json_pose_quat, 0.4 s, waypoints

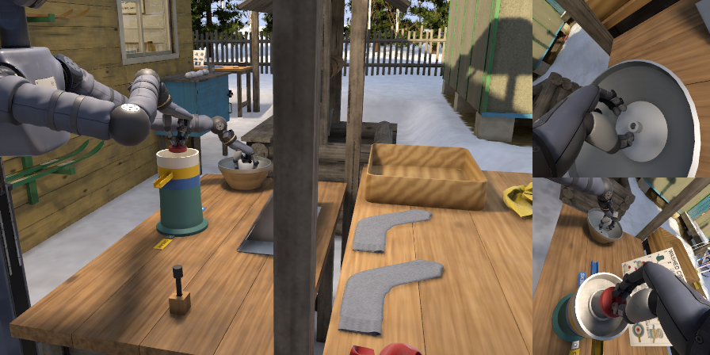R 436 142 289, 0 0 -100, 68 73 0, 7, tips 15 34 125, 24 55 126, 6 57 126, -10 43 56, -22 42 51. L 641 556 67, 0 1 -100, -98 -20 0, 39, tips 15 -20 124, 23 -74 125, 7 -74 126, -10 -40 66, -21 -39 60. Base. Camera 669 -1314 614, 3 96 -29, 100 -3 -1
{"right": {"position": [0.436, 0.142, 0.289], "rotation": [0.002, 0.367, 0.930, 0.002], "gripper": 0.007, "thumb": [0.015, 0.034, 0.125], "index": [0.024, 0.055, 0.126], "middle": [0.006, 0.057, 0.126], "ring": [-0.010, 0.043, 0.056], "little": [-0.022, 0.042, 0.051]}, "left": {"position": [0.641, 0.556, 0.067], "rotation": [0.002, -0.775, 0.632, 0.003], "gripper": 0.039, "thumb": [0.015, -0.020, 0.124], "index": [0.023, -0.074, 0.125], "middle": [0.007, -0.074, 0.126], "ring": [-0.010, -0.040, 0.066], "little": [-0.021, -0.039, 0.060]}, "base": [0.000, 0.000, 0.000]}

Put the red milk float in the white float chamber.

{"right": {"position": [0.434, 0.143, 0.275], "gripper": 0.000, "thumb": [0.016, 0.045, 0.121], "index": [0.023, 0.051, 0.124], "middle": [0.006, 0.052, 0.124]}, "left": {"position": [0.641, 0.555, 0.046]}}
